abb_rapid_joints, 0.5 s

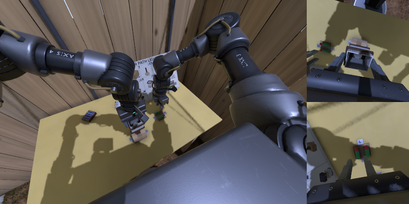R joints 106 29 -126 113 -58 2 75, 477 -229 87, 0 0 -100, -100 -10 0, 34. L joints 112 -9 -105 110 -65 14 -146, 380 -48 181, 0 0 -100, -10 100 0, 74. Torso joints 783. Base. Camera 121 -31 624, 58 -25 -77, -40 -92 0
T_ROB_R: MoveAbsJ [105.5,28.5,-126.2,112.8,-58.5,2.2,75.0], vmax, fine, tool0;
T_ROB_R: g_MoveTo 33.7;
T_ROB_L: MoveAbsJ [112.2,-8.6,-104.9,109.7,-65.4,14.3,-145.9], vmax, fine, tool0;
T_ROB_L: g_MoveTo 74.1;
Set_torso [782.7];
Set_base [0.0,0.0,0.0];

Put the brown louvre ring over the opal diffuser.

T_ROB_R: MoveAbsJ [105.5,28.5,-126.2,112.7,-58.4,2.2,74.9], vmax, fine, tool0;
T_ROB_L: MoveAbsJ [110.9,-9.0,-105.9,109.6,-65.1,13.0,-146.0], vmax, fine, tool0;
T_ROB_L: g_MoveTo 64.7;
